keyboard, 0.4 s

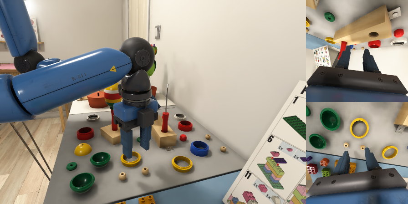R -32 256 364, 0 100 0, 76 0 65, 43. L 12 245 602, 63 69 -34, 47 0 88, 36. Base. Camera 339, 1 34 94, 100 -4 0

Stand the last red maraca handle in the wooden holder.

L> a5 r1 w30 i6 q12 j16
